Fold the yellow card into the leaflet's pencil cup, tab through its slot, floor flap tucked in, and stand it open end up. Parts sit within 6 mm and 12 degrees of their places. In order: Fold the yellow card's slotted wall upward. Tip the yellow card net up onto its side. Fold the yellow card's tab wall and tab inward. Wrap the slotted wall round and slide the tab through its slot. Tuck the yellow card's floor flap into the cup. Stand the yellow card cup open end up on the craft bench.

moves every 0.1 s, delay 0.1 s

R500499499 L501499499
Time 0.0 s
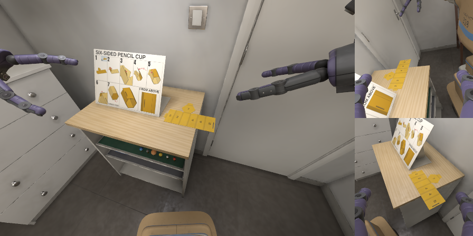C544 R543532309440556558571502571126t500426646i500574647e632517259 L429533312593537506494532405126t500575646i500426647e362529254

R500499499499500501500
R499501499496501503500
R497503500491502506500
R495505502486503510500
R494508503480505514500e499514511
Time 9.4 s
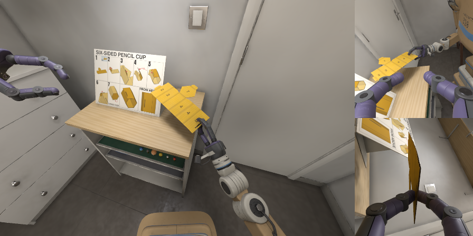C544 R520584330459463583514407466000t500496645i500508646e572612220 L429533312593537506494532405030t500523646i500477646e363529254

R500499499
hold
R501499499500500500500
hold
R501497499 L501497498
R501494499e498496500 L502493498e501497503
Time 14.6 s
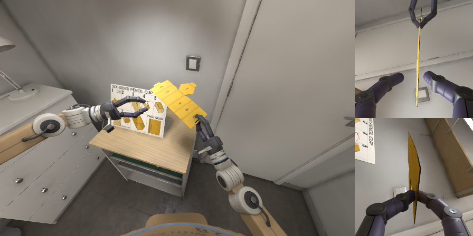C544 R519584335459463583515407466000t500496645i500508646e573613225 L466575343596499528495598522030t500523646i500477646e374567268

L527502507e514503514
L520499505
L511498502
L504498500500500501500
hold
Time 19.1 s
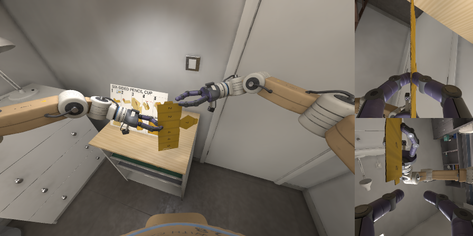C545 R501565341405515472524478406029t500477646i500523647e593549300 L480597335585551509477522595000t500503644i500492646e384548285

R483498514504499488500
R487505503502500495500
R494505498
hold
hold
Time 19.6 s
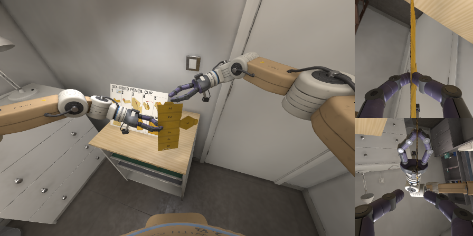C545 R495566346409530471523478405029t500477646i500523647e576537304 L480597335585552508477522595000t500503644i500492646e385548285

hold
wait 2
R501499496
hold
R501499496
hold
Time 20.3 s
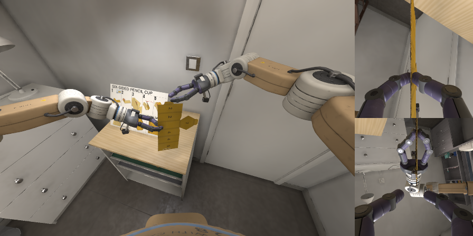C545 R495566346409530471523478405029t500477646i500523647e577537304 L480597335585552508477522595000t500503644i500492646e385548285

hold
R498502496501499500500t500505500i500495500
R496505494502497500500 Lt500479487i500534478
R494506493502497501500t500505500i500494500
R494505493502497501500t500505500i500494500
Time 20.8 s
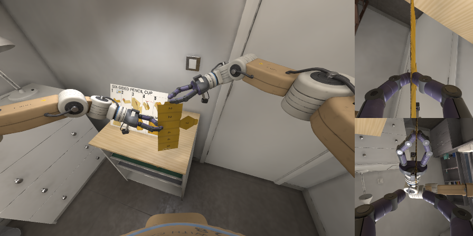C545 R494568345409530470525479405023t500480646i500520647e575537304 L480597335585552508477522595000t500503644i500492646e385548285

R495504494t500505500i500494500
R498503495501499500500t500505500i500494500
R499501496t500505500i500494500
Rt500505500i500494500
Rt500505500i500494500
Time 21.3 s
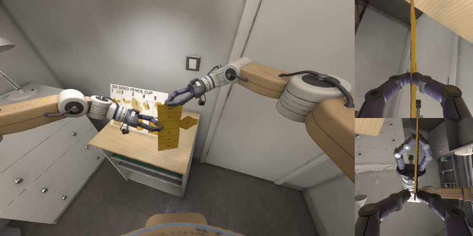C545 R491571343410530468528482406007t500488646i500512647e573539304 L480597335585552508477522595000t500503644i500492646e385548285

Rt500505500i500494499
Rt500505500
Rt500508496i500486493
R502499495502500501500t500516490i500473484
R504499488511501504500t500523485i500464475
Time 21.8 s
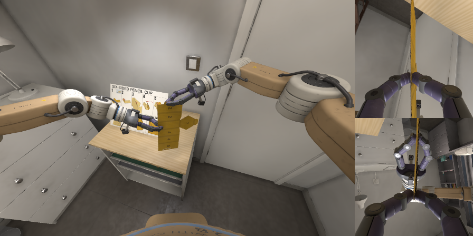C545 R491570344410530468528482406000t500493646i500507647e573539304 L480597335585552508477522595000t500503644i500492646e385548285

R507498480521503506500t500522486i500466476
R509500472530504508500t500522487
R510503468535505510500i500466477
R509507468537505511500
R507512470538505511500
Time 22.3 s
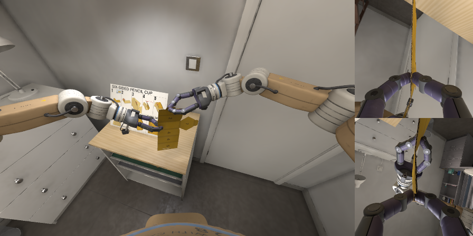C545 R494571333405529486522526406000t500494645i500505646e599546297 L480597335585552508477522595000t500503644i500492646e385548285

R505517472538505511500
R504520475537505511500 L500499499
R502524479537505512500
R501527483537505512500e503536483
R499529487537506511500
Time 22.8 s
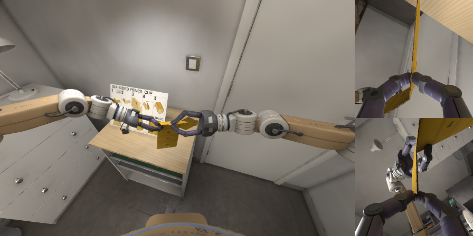C545 R496581321401511510504584445000t500494645i500505646e614562285 L480597335585552508477522595000t500503644i500492646e385548285

R498530491537506511500
R496531496537505511500
R495531501537505511500
R494528505535506511500
R494524507532505510500
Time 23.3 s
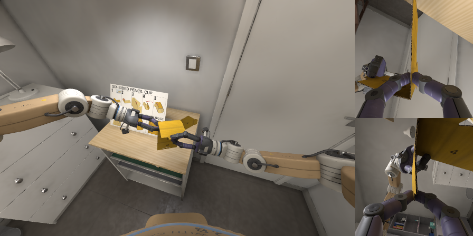C544 R495596318403481516483598513000t500494645i500505646e606581279 L480597336585552508477522595000t500503644i500492646e385548285

R494519507528504508500
R495514507522504506500
R496509506515503505500
R497504504508502503500
R499496502497500499500
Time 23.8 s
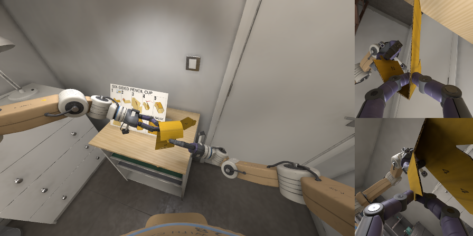C545 R493606322408461508472577557000t500494645i500505646e586595277 L480597335585552508477522595000t500503644i500492646e385548285

R501487502485498495500
R502481505478497494500
R502479507477497494500
R500481508480497494500
R499485509483497495500
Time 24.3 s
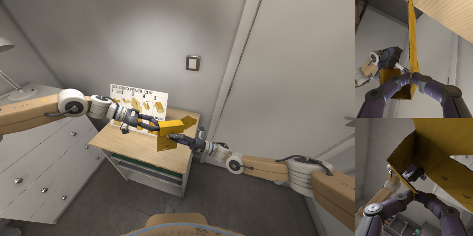C545 R492600325406470515477591534000t500494645i500505646e595588280 L480597335585552508477522595000t500503644i500492646e385548285

R499489508487498496500
R500491505492499497500
R500495502496500498500
R500498499497500499500
R503496491492499498500
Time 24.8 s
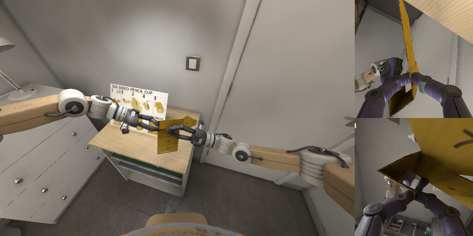C545 R492595329403480517482597514000t500494645i500505646e600582283 L480597335585552508477522595000t500503645i500492646e385548285

R505494484486498496500
R506491483485498496500
R505489486487498496500
R504490490490498497500
R503492494493498498500
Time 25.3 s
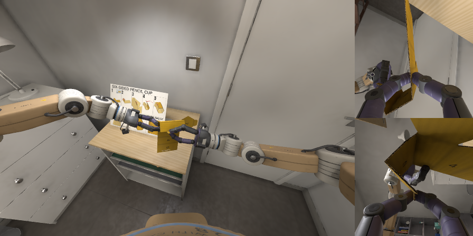C544 R494592323402490518488599492000t500494645i500505646e608577281 L480597335585552508478522595000t500503644i500492646e385548285

R501495496
R500497498
R500498499500500500500
hold
R500498499499500500500
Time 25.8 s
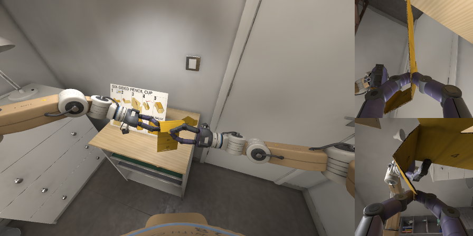C545 R495591321402493517490598485000t500494645i500505646e610575281 L480597335585552508477522595000t500503644i500492646e385548285

R500495499495499499500
R501492499490498497500e502488506
R502492499490498497500e503487506
R501494499492498498500
R500496498495499499500
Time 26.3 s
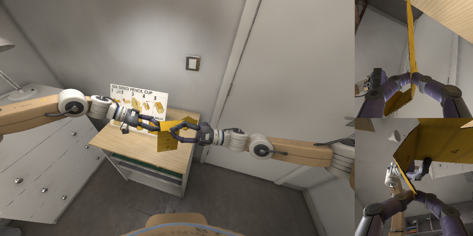C545 R495589321401498516494596474000t500494645i500505646e611571282 L480597335585552508477522595000t500503644i500492646e385548285

hold
hold
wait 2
R500499500
Lt500480488i500534477
R500498500
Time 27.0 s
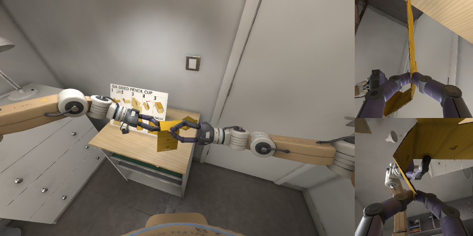C545 R495588321401499515495595469000t500494645i500505646e611570283 L480597335585552508477522595000t500503644i500492646e385548285

hold
hold
hold
Rt500512494i500481490
R500499499500501500500t500500501i500499500
Rt500498500i500502500
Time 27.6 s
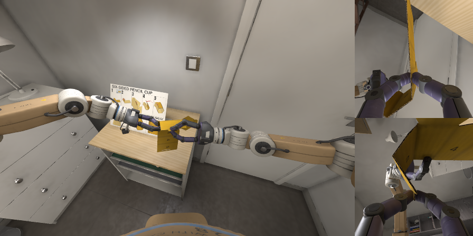C545 R495588322401499515495595470000t500494645i500506646e611570283 L480597335585552508477522595000t500503645i500492646e385548285

R500499498t500496500i500504500
R502498496t500490499i500511499
R504498495500499500500t500482500i500517500
R507498493t500488500i500513500
R509497491
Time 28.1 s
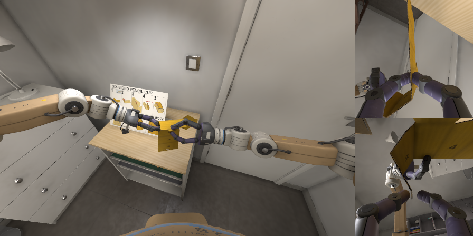C545 R496588321401499515495595469017t500482645i500516646e612570282 L480597335585552508477522595000t500503645i500492646e385548285

R508497491
R506498492
hold
R501498498
hold
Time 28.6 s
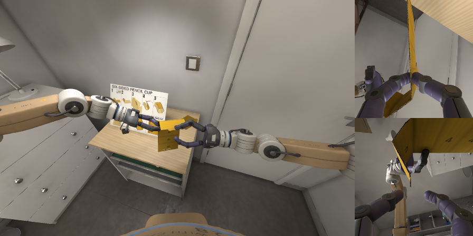C544 R499587317401499515495595469030t500476645i500523646e616569279 L480597335585552508477522595000t500503645i500492646e385548285

hold
R506506499508499501500
R513514499516498502500 L499498498
R520517497521496501500 L497497495495499497500e498498498
R523516494524493500500 L494495492490498494500e495502495
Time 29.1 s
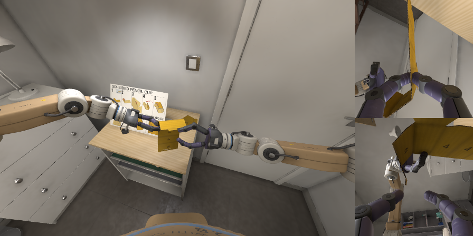C545 R503591317401496512494599485030t500476645i500523646e616570278 L479597335586551508477523595000t500503645i500492646e385548285

R518506490520491497500 L490493487483498490500
R511495487514490494500 L486492483477498487500
R502487485507489493500 L484491481475497486500
R496485485504489493500 L485491480475497485500
R493487485503488495500 L485491480475497485500
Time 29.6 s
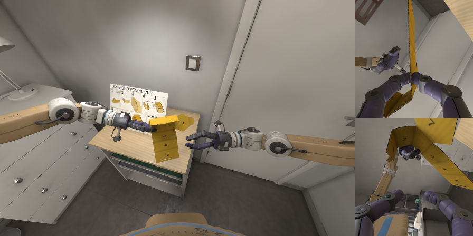C545 R510591311400502494502599512030t500476645i500523646e619564278 L473593327594533497481561577000t500503645i500492646e379552280

R491490483504487497500 L486491481475497486500
R492496481509486500500 L488491481477498486500
R494504479513485503500 L490492483480498487500
R496513484515488505500 L493495489487499492500
R497518490514492506500 L497497494494500497500
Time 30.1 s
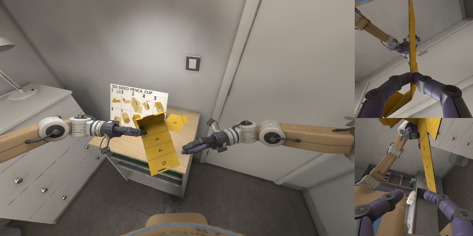C544 R506590301405506471498596528030t500476645i500523646e616559284 L466588318600507493497590544000t500503645i500492646e373562269

R496518496508496504500
R494514500
R496507500
R499502499500500500500
hold
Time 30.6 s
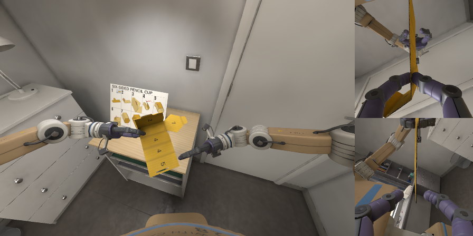C545 R504598300406505466491592537030t500476645i500523646e610563287 L466588317600506493498591541000t500503645i500492646e373563268

hold
hold
hold
R501498499
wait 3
R494500497501500501500t500503500i500496500
R488500495502500501500
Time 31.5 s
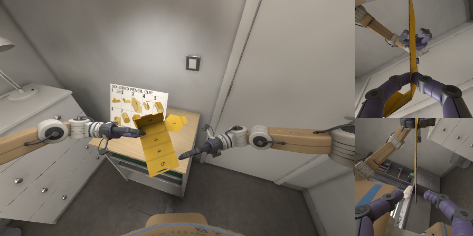C544 R504598300406505466491592537030t500476645i500523646e610563287 L466588317600506493498591541000t500503645i500492646e373563268

R485500494502500501500t500503500i500496500
R485501493502499501500t500503501i500496500
R489501494t500503501i500496500
R493500495501500501500t500504500i500496500
R496499497t500505500i500496500
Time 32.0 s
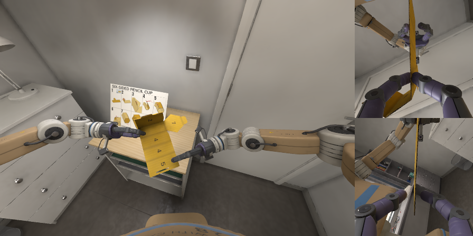C545 R496599297406504465489591540019t500482646i500517646e606565289 L466588317600506493498591541000t500503645i500492646e373563268

Rt500505500i500496500
Rt500505500i500496500
Rt500505500i500495500
Rt500505500i500495500
Rt500505500i500495500
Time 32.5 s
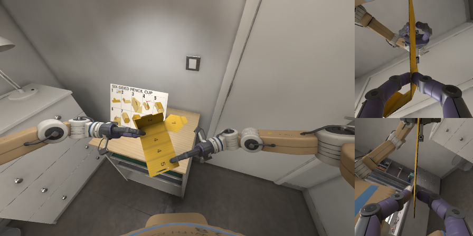C544 R496599297406504465489591540005t500489646i500511646e605566290 L466588317600506493498591541000t500503645i500492646e373563268

Rt500505500i500495500
Rt500504500i500495500
R501497498498500499500t500508496i500487494
R502490496490501496500t500517490i500474484
R502481494481501493500t500524484i500466475
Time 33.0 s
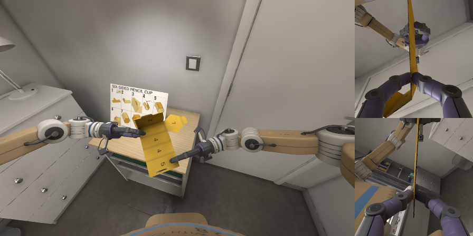C545 R496598297406504465490592537000t500494646i500507647e605566290 L466588317600506493498591541000t500503645i500492646e373563268

R501474494474501491500t500523485i500467477
R500469495470501489500t500523486i500466477e507489499
R499467499468501488500
R498468502468502488500
R496468506467502488500
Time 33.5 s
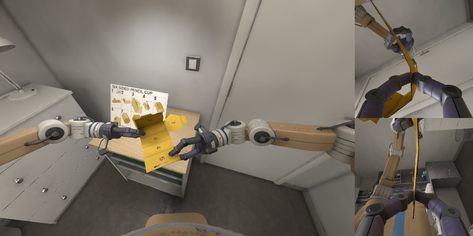C544 R496584296406504466510598485000t500495645i500506646e609561288 L466588317600505493498591541000t500503645i500492646e373564268

R495470510467501489500
R494472514467501489500
R492474517467502488500
R492477519468502488500
R491480521468502488500
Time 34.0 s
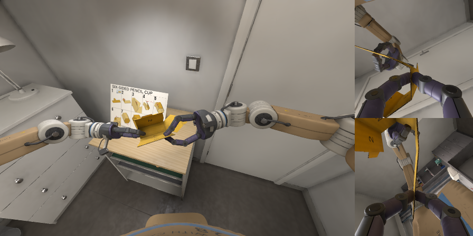C545 R492569303406504466528566431000t500495645i500506646e607558291 L466588317600506493498591541000t500503645i500492646e373564268

R491484522469502489500
R491488521472502490500
R493492518476501491500
R494494515481501492500
R496496511486501495500
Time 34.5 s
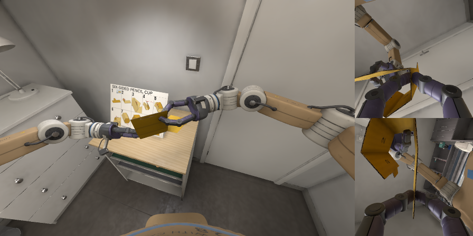C545 R487562315406504466535516408000t500495645i500506646e598557296 L466588317600506493498591541000t500503645i500492646e373564268

R498499505490501496500
R503506494491501496500
R507512486489501496500
R505518489482501494500
R502520498476501491500
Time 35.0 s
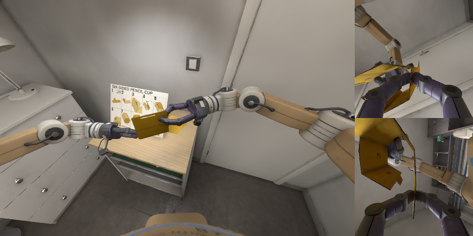C545 R488565314406504466534492406000t500495645i500506646e598558296 L466589317600506493498591541000t500503645i500492646e373564268

R499517504476501491500 Lt500480489i500534476
R498512506481501492500
R499508504486501494500
R500504502489501496500
R501500498486501495500
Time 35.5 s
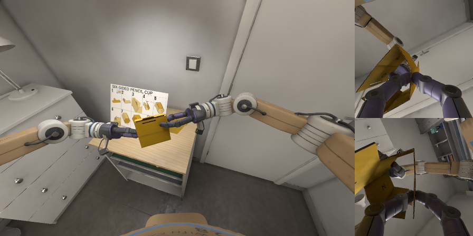C545 R487573317406505466528454416000t500495645i500506646e595563296 L466588317600506493498591541000t500503645i500492646e373564268

R502498494480501492500
R504498492473501490500
R505499491470501489500e503505497
R505502490469501488500e504505496
R504503490471501489500
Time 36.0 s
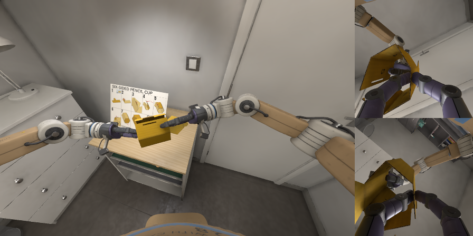C545 R488573314406505466515417446000t500495645i500506646e595566295 L466588317600506493498591541000t500503645i500492646e373563268

R504504492476501491500
R504504493481501493500
R503503494486501495500
R502501496492500497500
R501496498504500502500
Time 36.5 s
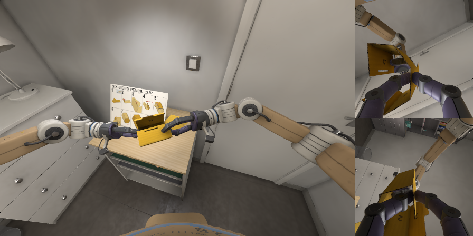C545 R489576311406505466502402480000t500495645i500506646e597570292 L466588317600506493498591541000t500503645i500492646e373563268

R500490500516499506500
R499485503523499508500
R497482507524499509500
R496483511518499506500
R495486513510499503500
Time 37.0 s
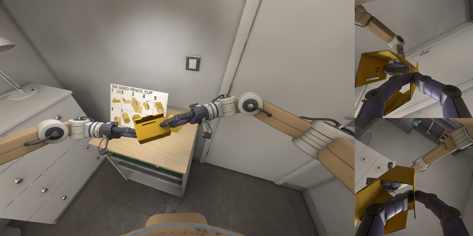C545 R488570314406505466513414450000t500495645i500506646e596566294 L466588317600506493498591541000t500503645i500492646e373563268

R496491512503500501500
R497496508499501500500
R499499503498501500500
R501499500
hold
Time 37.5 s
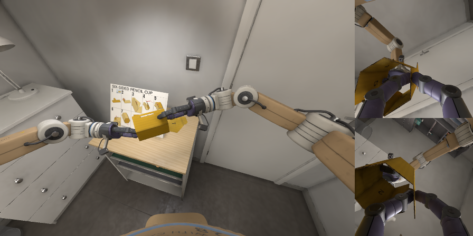C545 R486567319406505466515416447000t500495645i500506646e592562297 L466588317600506493498591541000t500503645i500492646e373563268

hold
hold
hold
R502499498
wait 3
R501498497497500499500
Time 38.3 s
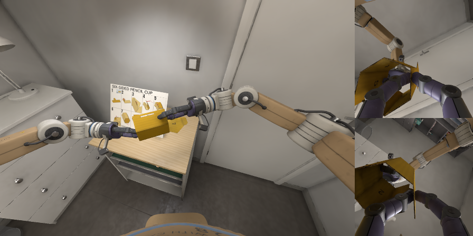C545 R486567319406505466515416447000t500495645i500506646e592562297 L466588317600506493498591541000t500503645i500492646e373563268

R502498496494500498500
R502498497494500497500
R502499498495500498500
R502499498497500499500
hold
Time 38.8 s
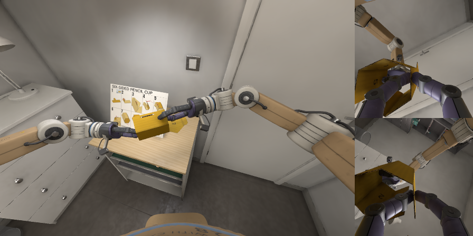C545 R487567318406505466512411455000t500495645i500506646e592563297 L466588317600506493498591541000t500503645i500492646e373563268

R501498498
hold
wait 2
R501498500498500499500
R501498501497500499500
hold
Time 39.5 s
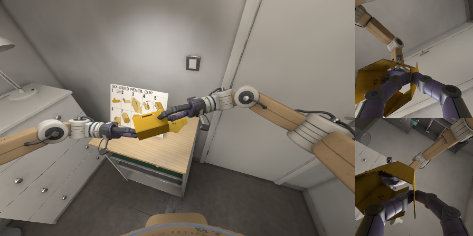C545 R486567318406505466511410457000t500495645i500506646e592563297 L466588317600506493498591541000t500503645i500492646e373563268

R501498499499500500500
R501498498
hold
hold
R501499499
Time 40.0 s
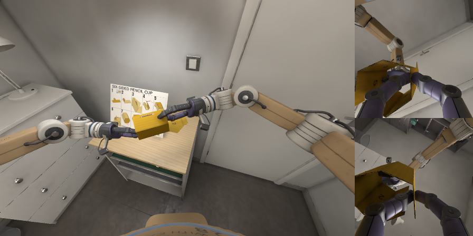C545 R486567318406505465511410459000t500495645i500506646e592563297 L466588317600506493498591541000t500503645i500492646e373563268

R501500499499500500500
R501501500
R501502500
R501501500
R501501499
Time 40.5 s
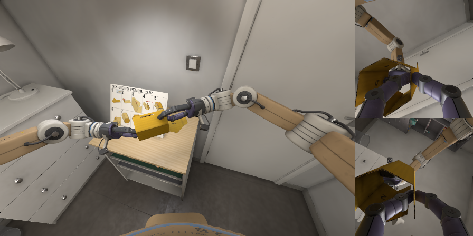C545 R486568319406505465511409460000t500495645i500506646e591563297 L466588317600506493498591541000t500503645i500492646e373563268

R501501498499501499500
R502500497498501499500
R503499496498500499500
R502499497
R501499498
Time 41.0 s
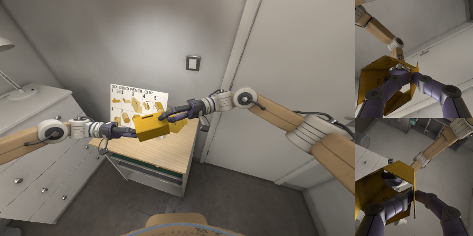C545 R487569318406505466509408462000t500495645i500506646e592564297 L466588317600506493498591541000t500503645i500492646e373563268

hold
hold
R501500498498500499500
R501500498496500499500
R502500499496500499500
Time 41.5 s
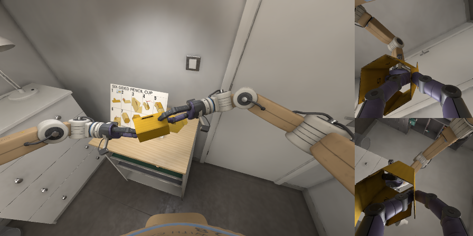C545 R486569318406505466508407464000t500495645i500506646e592564297 L466588317600506493498591541000t500503645i500492646e373563268

R502500499497500499500
R501500498
hold
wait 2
Rt500512494i500481490
R501499499500499499500t500499500i500499500
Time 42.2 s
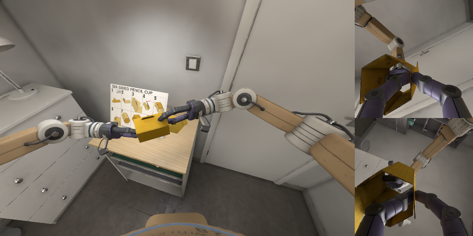C545 R487570318406505465507406467000t500495645i500506646e591564297 L466588317600506493498591541000t500503645i500492646e373563268

Rt500498500i500502500
R502498499t500496500i500504500
R508498500t500490500i500510500
R515498503500501501500t500483500i500516500
R522498507498502501500t500487500i500512500 L501499500498499499500
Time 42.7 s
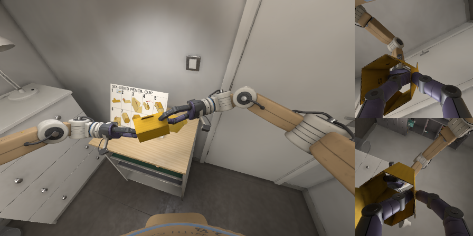C545 R488570318407506465507406467005t500489646i500511646e592563297 L466588317600506493498591541000t500503645i500492646e373563268

R528501512496503501500t500493500 L500500501496497499500
R528510520491508503500 L498502503492494498500
R525518526486513505500 L496504504487491497500
R520522529483515504500 L495504506483488496500
R516524531480515502500 L494505508481487496500
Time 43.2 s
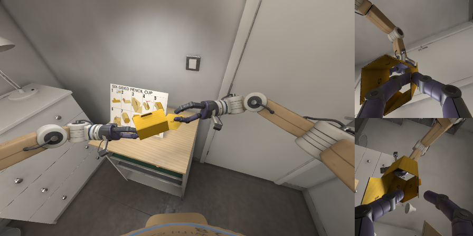C545 R501574328403497476508402479030t500476646i500523646e599568292 L465589319600502501498596530000t500503645i500492646e372567264

R511524533480515500500 L494505508481487495500
R507525533482515498500 L494505508482487495500
R502527529484517496500 L495503507484489496500
R497529525487519495500 L496502506487491497500
R495525516492519495500 L498501503491494498500
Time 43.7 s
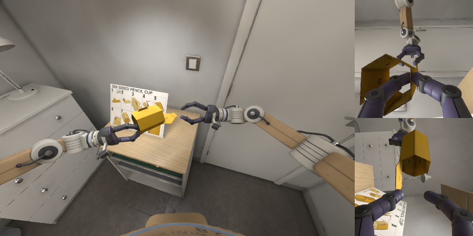C545 R506588347400496507505401512030t500476646i500523646e597578288 L461592325597499524503600495000t500503645i500492646e370572256

R495519507496518496500 L499500501496497499500
R493512502499514498500
R491507500500508499500 L501498499500499500500
R493503499
hold
